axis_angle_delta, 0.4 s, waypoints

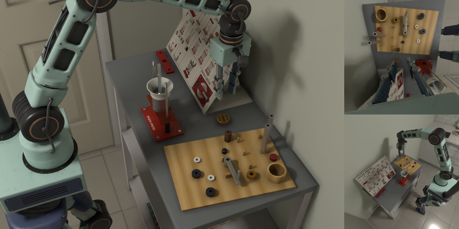R 556 -2 229, 0 0 -100, -98 -20 0, 33. Base. Camera 82 -848 1089, 24 66 -71, 94 -35 -1

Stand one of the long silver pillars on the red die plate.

position: 10.1 -9.9 -5.3; rotation: 0.00 -0.04 -1.00 11.7
base: 0.0 0.0 0.0
